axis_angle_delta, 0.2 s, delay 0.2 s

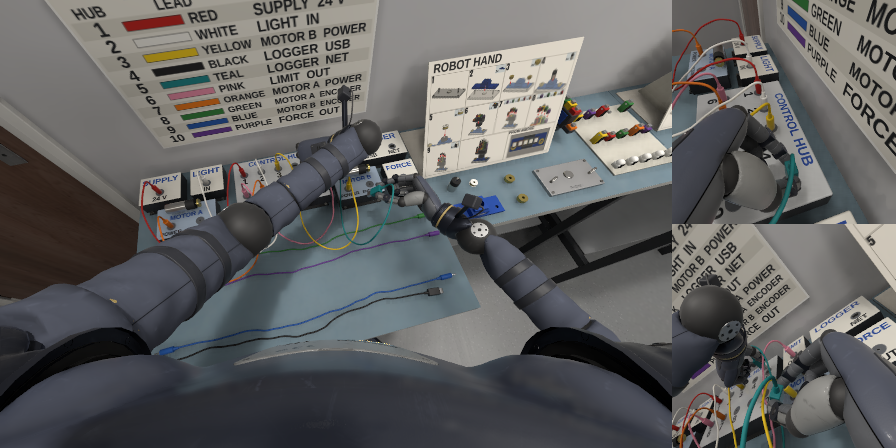R 471 -106 136, 13 97 -21, 99 -14 0, 5, tips 15 32 124, 15 60 126, 7 44 65, -10 42 58, -22 41 53. L 628 70 86, 56 14 -82, 24 -97 1, 5, tips 15 -32 125, 16 -60 126, 6 -45 64, -10 -42 57, -22 -42 52. Base. Head 0 63. Camera 114 -1 667, 45 0 -89, 0 -100 0

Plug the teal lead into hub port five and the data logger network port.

right position: 0.0 0.0 0.0; rotation: -0.69 0.08 0.72 0.1; gripper: 0.0; thumb: 0.1 0.6 -0.1; index: 0.1 -0.6 -0.2; middle: 0.0 0.0 0.0; ring: 0.0 0.1 0.0; little: 0.1 0.1 -0.1
left position: -0.1 0.1 -0.6; rotation: -0.01 0.02 1.00 2.7; gripper: 0.0; thumb: 0.1 -0.8 -0.2; index: 0.1 0.9 -0.2; middle: 0.0 0.0 0.1; ring: 0.0 0.0 0.1; little: 0.1 0.1 0.1
base: 0.0 0.0 0.0
